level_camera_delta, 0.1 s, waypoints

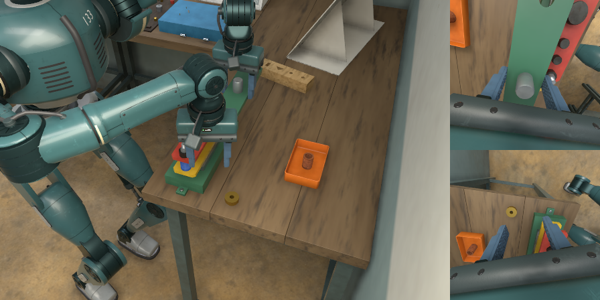R -41 605 580, -1 100 2, -100 -1 0, 60. L 22 609 822, 0 100 1, -93 0 36, 58. Base. Camera 765, -1 70 71, 100 2 0

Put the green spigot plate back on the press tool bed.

R503501472500493500500 L477487483500501500489 B500500500
